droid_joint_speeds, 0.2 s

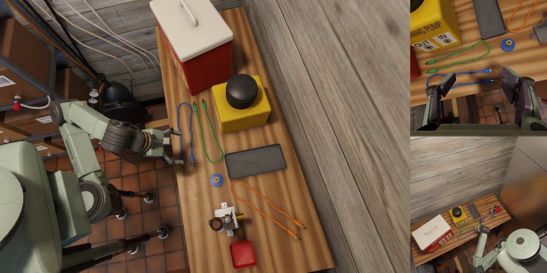R joints -90 102 44 137 68 88 -25, 560 50 1032, 49 -10 -86, -47 -87 -16, 92. Torso joints 584. Base. Camera 612 -225 1767, 7 34 -94, 89 -44 -9

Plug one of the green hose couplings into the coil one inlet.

[-0.22, 0.02, 0.37, 0.04, 0.55, -0.30, -0.96, 0.57, 0.000, 0.000, 0.000, 0.00]
